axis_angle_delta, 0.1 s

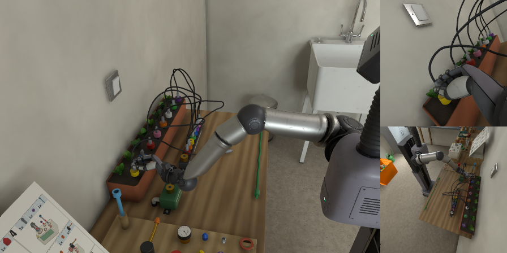R 727 -71 138, 95 30 -10, 31 -95 8, 5, tips 15 31 105, 22 48 106, 4 49 107, -8 35 47. Base. Camera 328 625 808, 22 -80 -56, -97 -23 -5

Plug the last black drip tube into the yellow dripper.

position: 0.8 -1.0 0.1; rotation: -0.10 0.99 0.01 0.6; gripper: 0.0; thumb: 0.0 1.3 -0.6; index: -0.3 -0.8 -0.4; middle: 0.0 -0.9 -0.5; ring: 0.0 0.0 0.1
base: 0.0 0.0 0.0
